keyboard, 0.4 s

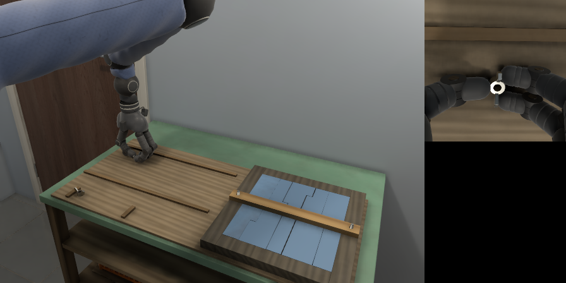R -250 636 1065, 4 100 -2, 88 -5 -48, 8, tips 0 -17 158, 15 14 160, -15 13 160. Base. Camera 648, 1 47 88, 100 -1 0

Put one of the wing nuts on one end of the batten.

> x8 thumb 0 1 -2 index 0 -1 -2 middle 0 -1 -2
